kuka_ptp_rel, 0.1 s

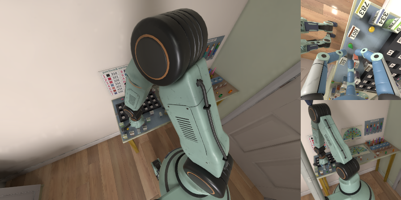R joints -24 24 133 -11 17 46, 305 147 872, 0 0 -100, 98 -20 0, 25, tips 0 -21 146, 18 10 147, -18 10 146. Torso joints 290. Base. Camera 38 180 1532, 54 -25 -81, -42 -91 0

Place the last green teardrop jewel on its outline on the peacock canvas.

PTP_REL {A1 -0.35, A2 0.36, A3 -0.18, A4 -0.64, A5 0.02, A6 0.57}
GRIP(25.2)
